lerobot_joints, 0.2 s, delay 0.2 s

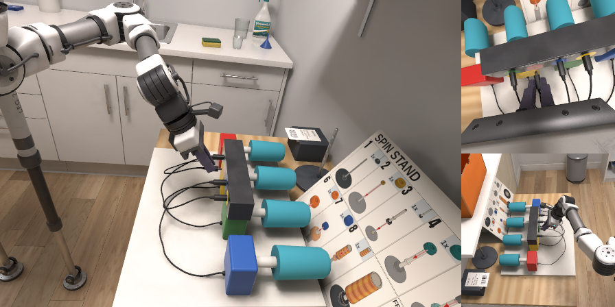R joints -71 98 92 135 118 76 100, 699 42 137, 52 10 -85, 18 -98 0, 11. Torso joints 600. Camera 756 -500 553, -2 82 -57, 99 11 13
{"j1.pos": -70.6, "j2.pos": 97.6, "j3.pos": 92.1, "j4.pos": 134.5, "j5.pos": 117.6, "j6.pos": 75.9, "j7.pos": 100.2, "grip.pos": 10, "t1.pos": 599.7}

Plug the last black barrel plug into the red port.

{"j1.pos": -69.6, "j2.pos": 96.7, "j3.pos": 92.0, "j4.pos": 131.2, "j5.pos": 117.6, "j6.pos": 75.2, "j7.pos": 102.4, "grip.pos": 0, "t1.pos": 599.4}
